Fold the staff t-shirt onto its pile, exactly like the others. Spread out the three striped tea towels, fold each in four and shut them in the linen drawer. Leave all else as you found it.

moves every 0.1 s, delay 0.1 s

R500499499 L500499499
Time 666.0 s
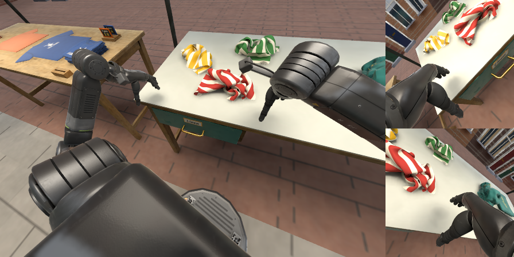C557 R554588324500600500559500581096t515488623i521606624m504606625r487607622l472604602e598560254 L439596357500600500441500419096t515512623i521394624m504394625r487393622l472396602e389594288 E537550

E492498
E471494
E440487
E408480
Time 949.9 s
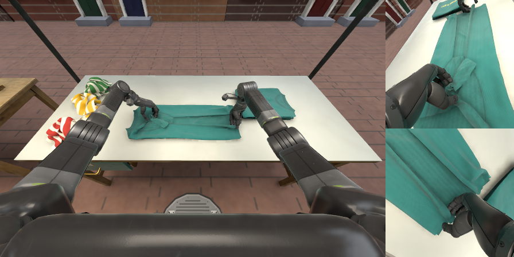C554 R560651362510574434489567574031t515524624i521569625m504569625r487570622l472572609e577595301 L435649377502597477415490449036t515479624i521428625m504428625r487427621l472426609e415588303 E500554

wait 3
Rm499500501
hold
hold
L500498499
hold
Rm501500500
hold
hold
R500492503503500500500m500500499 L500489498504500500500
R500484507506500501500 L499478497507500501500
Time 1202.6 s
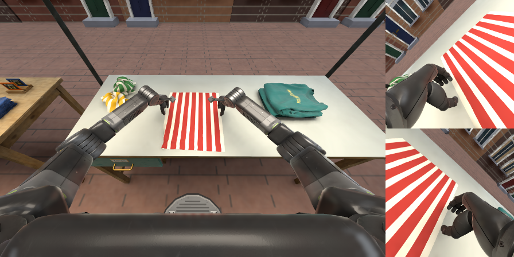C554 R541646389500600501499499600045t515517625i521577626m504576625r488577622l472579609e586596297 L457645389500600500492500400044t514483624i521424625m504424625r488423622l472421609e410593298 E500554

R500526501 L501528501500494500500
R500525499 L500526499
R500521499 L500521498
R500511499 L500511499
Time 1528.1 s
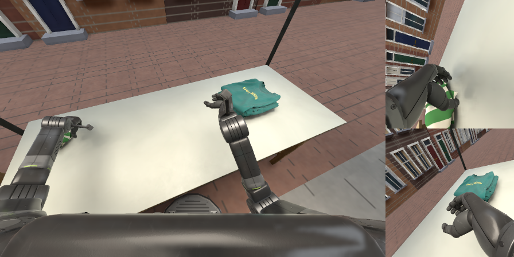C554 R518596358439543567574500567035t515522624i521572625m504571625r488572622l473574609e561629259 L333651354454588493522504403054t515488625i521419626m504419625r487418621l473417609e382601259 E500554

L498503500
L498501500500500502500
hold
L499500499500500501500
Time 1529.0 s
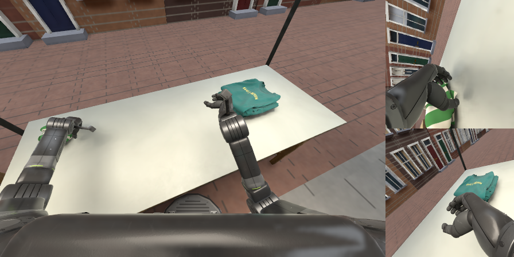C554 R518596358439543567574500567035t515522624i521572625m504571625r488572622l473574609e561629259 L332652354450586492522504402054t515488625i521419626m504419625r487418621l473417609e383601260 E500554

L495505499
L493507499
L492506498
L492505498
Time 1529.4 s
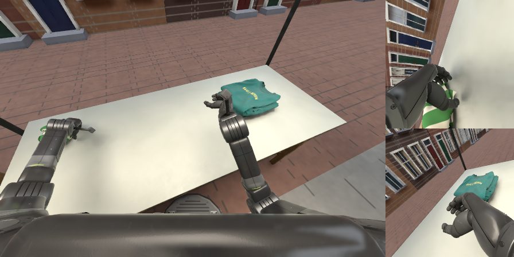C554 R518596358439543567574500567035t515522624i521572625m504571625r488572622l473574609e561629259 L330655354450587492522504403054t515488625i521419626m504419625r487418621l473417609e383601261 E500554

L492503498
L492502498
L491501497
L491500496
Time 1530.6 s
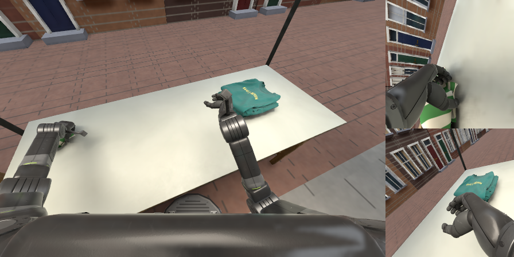C554 R518596358439543567574500567035t515522624i521572625m504571625r488572622l473574609e561629259 L320658351450586492522504402054t515488625i521419626m504419625r487418621l473417609e382599263 E500554

hold
L499500498t500495500i500505500m500505501r500505500l500504500
hold
Lm500505500r500505500l500504500
Lt500496500i501506500m500506500r500505500l500504500
L500501499t500495500i501506500m500506500r500505500l500504500
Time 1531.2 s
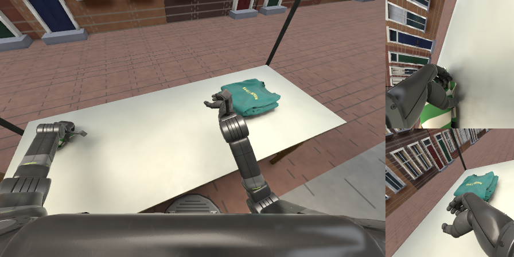C554 R518596358439543567574500567035t515522624i521572625m504571625r488572622l473574609e561629259 L319658351450586492522504402045t515484625i520423626m504424626r487423621l473421609e382599263 E500554

Li500506500m500505500r500505500l500504500
Lt500495500i500507500m500506500r500505500l500504500
L500501498t500495500i500507500m500506500r500505500l500504500
Lt500494500i500508500m500506500r500505500l500504500
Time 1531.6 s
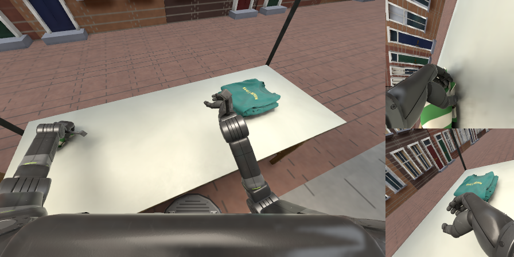C554 R518596358439543567574500567035t515522624i521572625m504571625r488572622l473574609e561629259 L319658351450586493522504402033t515478625i521429626m504432626r487430622l473426609e382599263 E500554

Lt500494499i500508499m500506499r500505500l500504500
Lt500494499i501509499m500506499r500505500l500505500
Lt500495500i501508499m500505500r500505500l500505500
Lm500504500r500505500l500505500
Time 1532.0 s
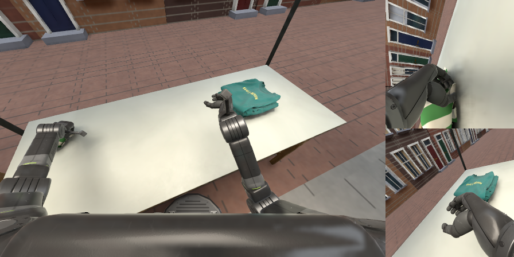C554 R518596358439543567574500567035t515522624i521572625m504571625r488572622l473574609e561629259 L319658351450586493522504402018t515471624i521438626m504439625r487436622l473432609e382598263 E500554

Lt500496500i500506500m500504500r500505500l500505500
Lt500495500i500505500m500505500r500505500l500505500
Lt500495500i500506500m500505500r500505500l500505500
Lt500495500i500507499m500505500r500505500l500505500
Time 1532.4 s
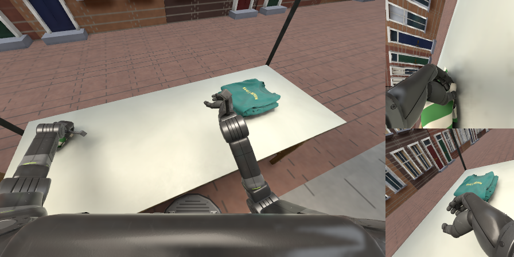C554 R518596358439543567574500567035t515522624i521572625m504571625r488572622l473574609e561629259 L319657351450586493522505402008t515466625i521443626m504445625r487442622l473438609e382598263 E500554

Lt499495500i500507499m500505500r500505500l500506500
Lt499494500i500507499m500505500r500505500l500506500
Lt500494500i500506499m500505500r500506500l500506500
Lt500492499i500506498r500505500l500506500
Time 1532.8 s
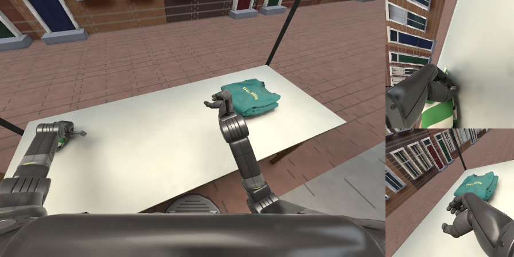C554 R518596358439543567574500567035t515522624i521572625m504571625r488572622l473574609e561629259 L319657351450586493522504402000t515463625i521448626m504450626r487449622l473445610e382598263 E500554

Li500503499m500502499l500505500
Lt501483494i499508497m500505497
Lt503471488i498514494m501509495
Lt504464482i497518491m501511494
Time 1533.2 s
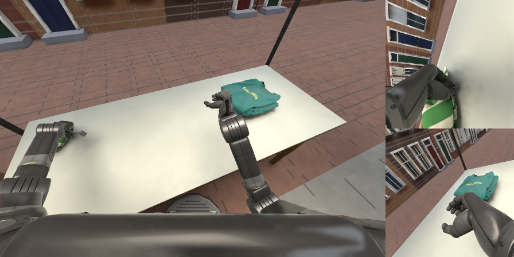C554 R518596358439543567574500567035t515522624i521572625m504571625r488572622l473574609e561629259 L319658351450586493522504402000t515461626i521451625m504451626r487453622l473451610e382598263 E500554

hold
hold
hold
Lt504469484
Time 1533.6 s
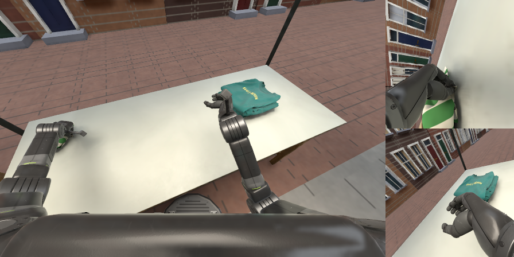C554 R518596358439543567574500567035t515522624i521572625m504571625r488572622l473574609e561629259 L319657351450586493522504402000t515457624i522451625m503454625r487453622l473451610e382598263 E500554

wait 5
L504500499
L508498500
L510495501
L512492501t503476489i497514494m501506497
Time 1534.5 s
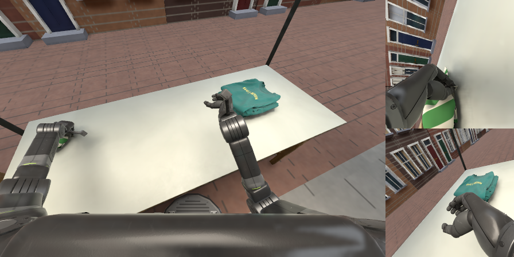C554 R518596358439543567574500567035t515522624i521572625m504571625r488572622l473574609e561629259 L320657351450586492522504402000t515457624i523451625m503454625r487453622l473451610e382599262 E500554

L513490501t502485494i497510496m501503498
L513490501i498510496
L512490500
L512489500
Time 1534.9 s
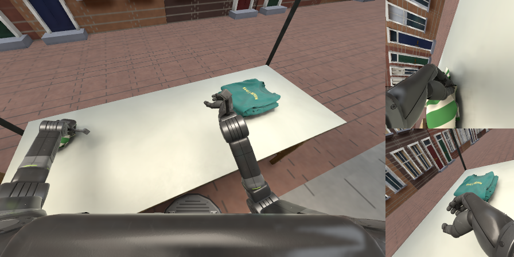C554 R518596358439543567574500567035t515522624i521572625m504571625r488572622l473574609e561629259 L325654352450586492522504402000t514457624i521450626m504453625r487453622l473451610e382600260 E500554

L512489500
L512489500
L512489500
L511489499
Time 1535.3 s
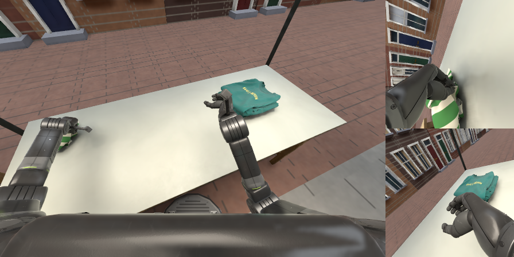C554 R518596358439543567574500567035t515522624i521572625m504571625r488572622l473574609e561629259 L331649352450586492522504402000t515456624i522450626m504453625r487453622l473451610e381600257 E500554

L509491499
L507492499
hold
hold
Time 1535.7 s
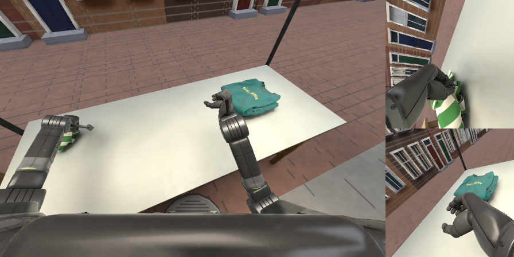C554 R518596358439543567574500567035t515522624i521572625m504571625r488572622l473574609e561629259 L335646352450586492522504402000t515456624i522450626m504453625r487453622l473451610e381600256 E500554

hold
hold
hold
L500498499
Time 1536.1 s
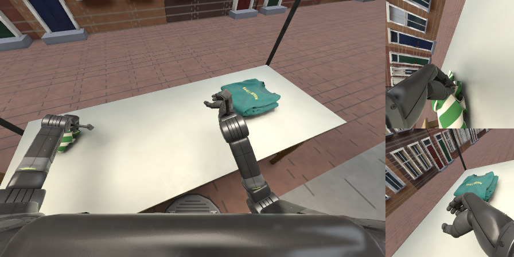C554 R518596358439543567574500567035t515522624i521572625m504571625r488572622l473574609e561629259 L335646352450587492522504402000t515456624i522450626m504453625r487453622l473451610e381600256 E500554

hold
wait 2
R501499498e505500500 L504490499501502499500
R502498497501500501500e511499500 L509480499502504497500
R504498495502499502500e515499498 L513470498503506496500
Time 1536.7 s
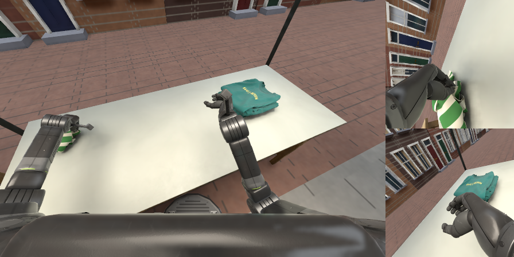C554 R518596358439543567574500567035t515522624i521572625m504571625r488572622l473574609e562629259 L335645352451587493521504402000t515456624i522450626m504453625r487453622l473451610e380600255 E500554

R504498495502499502500e516499497 L516465498503508495500
R504498494502499502500e516499497 L517462499503509495500t502484494i498511496
R503497494503499502500e516498497 L518462499504508494500t502481492i497513494m501505497
R504498495502499502500 L519463499504508494500t503478490i497514494m501506497
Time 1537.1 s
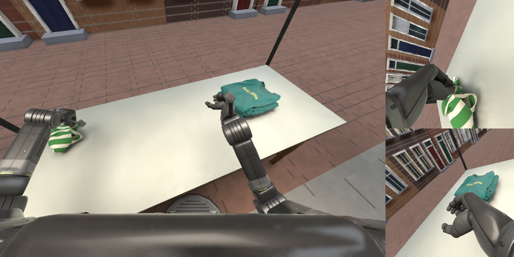C554 R519596356438539568574500568035t515522624i521572625m504571625r488572622l473574609e568629259 L341632352456590502511507401000t515456624i522450626m504453625r487453622l473451610e375595250 E500554

R504498495502499502500 L519463500503509494500t503480491i498513494
R503498495502499502500 L519463500503509494500t503483493i500513495m500505498
R502498495502499502500 L520464500504508494500t503481492m500506497
R503498496502499502500 L520464501504508495500t502486495i498510496m501505498
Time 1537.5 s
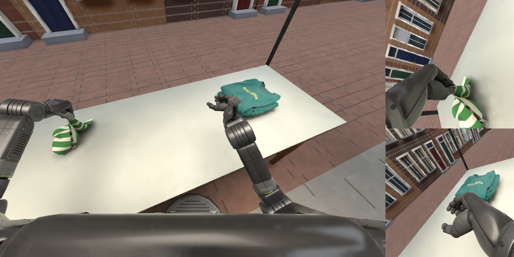C554 R521595355436535568573500569035t515522624i521572625m504571625r488572622l473574609e571628256 L349617353464593511500512401000t514456624i522450626m504452626r487453622l473451610e371589247 E500554

R503499496 L521464502503509495500
R502499497501500501500 L522464502503509494500
R502498497501500501500 L522465502503508494500i498510496
R502498497501499502500 L522464503504508495500
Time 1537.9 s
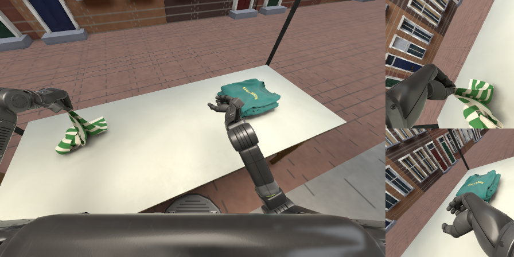C554 R522595353434533568572500569035t515522624i521572625m504571625r488572622l473574609e573629254 L360602354474594520488518402000t514457624i521450625m505453626r487453622l473451610e369583248 E500554

R502498496501499502500 L523465503504508495500
R502499496502500501500 L524465503504509494500
R502499497502500501500 L524466503503509494500
R502498498 L524466503503508494500
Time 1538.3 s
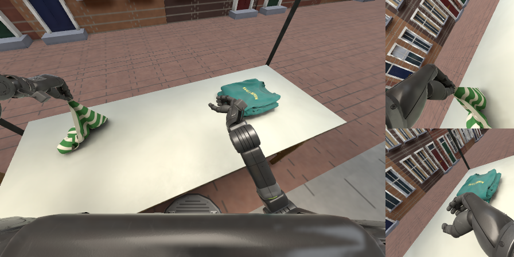C554 R522595352433530568572500570035t515522624i521572625m504571625r488572622l473574609e574629252 L369588356484595528478524405000t514457624i521450625m505453626r487453622l473451610e368580251 E500554

R502498497501499501500 L524467504504508495500
R502499497501499501500 L525468504504508495500m500505497
R502499497501499501500 L525468504504509494500
R502499497501500501500 L525469504503509494500
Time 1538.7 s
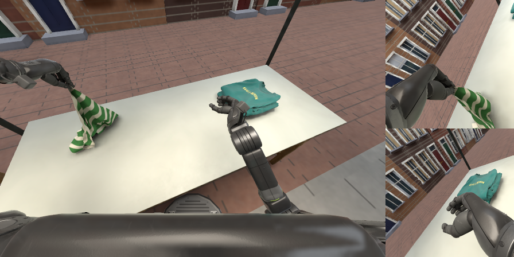C554 R523594352432528568571501571035t515522624i521572625m504571625r488572622l473574609e575629250 L380575358494594534470530410000t514457624i521450625m504452626r487453622l473451610e368578257 E500554

R502499497501500501500 L526469504503509494500
R502498497502499502500 L527469503504509494500
R503498497 L527469503505509494500
R503499497501500501500 L527469504504509494500
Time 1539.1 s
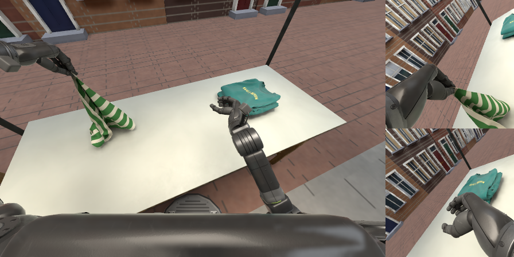C554 R523594351431526568570501571035t515522624i521572625m504571625r488572622l473574609e576629249 L389564360505593538462537415000t514457624i521450625m504452626r487453622l473451610e370576263 E500554

R502499497501500501500 L527470504504510494500
R502498497502499501500 L527470504504510494500
R502498497502499501500 L528470504504510493500
R502499497501500502500 L530470504504509493500
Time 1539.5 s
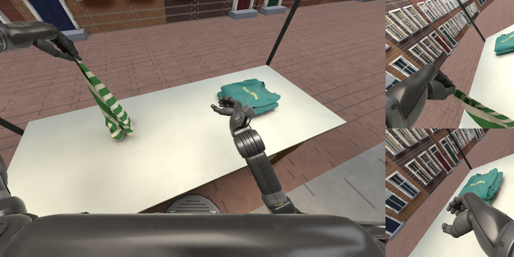C554 R524593350430523568570500572035t515522624i521572625m504571625r488572622l473574609e578629246 L402550362519589542454546424000t514457625i521450625m504452626r487453622l473451610e374574274 E500554

R502499497501500502500 L530471504504509494500
R503499497501499501500 L530471504505510494500
R503499497501499501500 L530472504505510494500
R502498497 L530474504504509494500
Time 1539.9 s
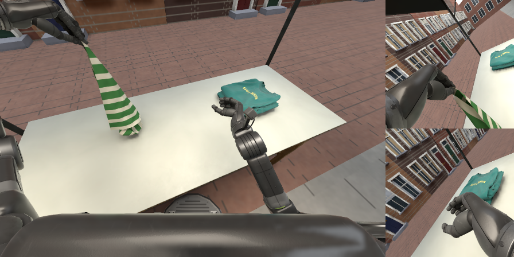C554 R525593349429521568569500572035t515522624i521572625m504571625r488572622l473574609e578629245 L413540364531585543449553432000t513457625i521450625m504452627r487453622l473451610e378572281 E500554

R502498497501500501500 L531475504504509494500
R502499497502499501500 L532477505504510493500
R503499497502499502500e507498495 L533478505504510493500
R503499497 L533480505504510494500
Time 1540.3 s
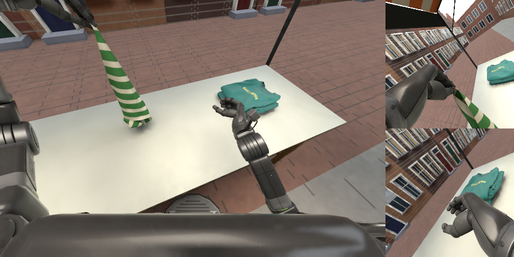C554 R526593348429519567569500573035t515522624i521572625m504571625r488572622l473574609e579629243 L426530366544579543446561442000t513457625i521451625m504452627r487453622l473451610e384570290 E500554

R503498497501500501500 L533480505505510494500
R502498497502499501500 L534481505505510493500
R502498497502499502500 L534482505505510493500
R503499496 L535483506504510493500
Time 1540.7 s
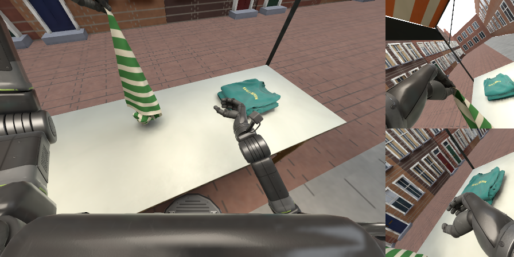C554 R527592347428516567568500573035t515522624i521572625m504571625r488572622l473574609e581628241 L440522369556572540444569454000t513457625i521451625m504452627r487453622l473451610e392568299 E500554

R503498496501500502500 L536484506504510493500
R503498497502499501500 L536484506505510494500
R502499497502499501500 L537485506505510494500
R503499497 L538486507504509493500t504481492i499511495
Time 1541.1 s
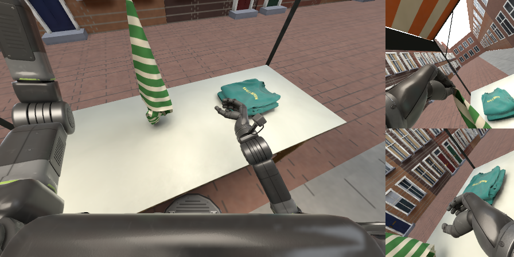C554 R528592346426513567567500574035t515522624i521572625m504571625r488572622l473574609e582628238 L457515372569563534445577468000t513458625i521451625m504451627r487453622l473451610e406566308 E500554

R503499496501500502500 L538487507504509493500t504483493i499510496
R503498496502499502500 L538488506504510494500t503484494
R502498496 L537489506505510494500t504483493
R502499497501500501500 L531492505504508495500t504479492i499511496m501507496
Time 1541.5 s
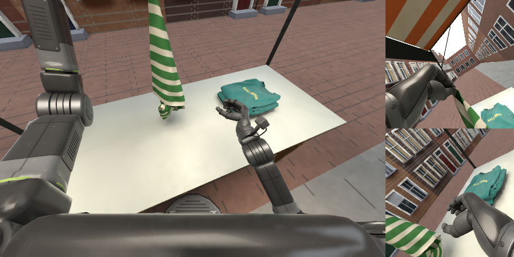C554 R529592344426510566566500575035t515522624i521572625m504571625r488572622l473574609e583627236 L473510375579555527449584480000t513458624i521452625m504451627r487453622l473451610e418564313 E500554

R501499498501500501500 L523494503503505496500t505476490i499513494m501508495
R500499498 L511496501501503497500t504484494i499509496m500506496
hold
hold
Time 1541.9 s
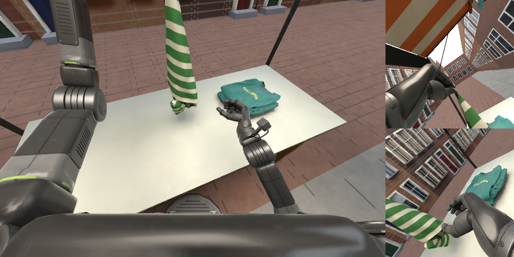C554 R529592344426509566566500575035t515522624i521572625m504571625r488572622l473574609e583628235 L481508376584550523452587487000t511456624i519450625m504453626r487453622l473451610e423563315 E500554

L500499498
hold
Li499510496
hold
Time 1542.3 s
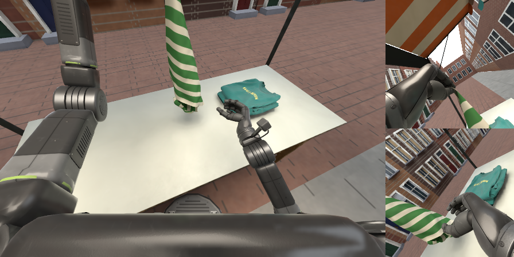C554 R529592344426509566566500575035t515522624i521572625m504571625r488572622l473574609e583628235 L482508376584550523452587487000t513456624i521450625m503452626r487453622l473451610e423563315 E500554

hold
hold
hold
hold
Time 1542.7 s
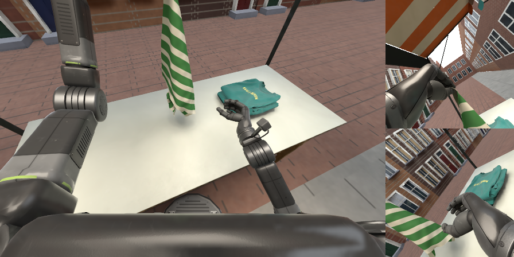C554 R529592344426509566566500575035t515522624i521572625m504571625r488572622l473574609e583628235 L482508376584550523452587487000t513456624i521450625m503452626r487453622l473451610e423563315 E500554

hold
hold
hold
hold
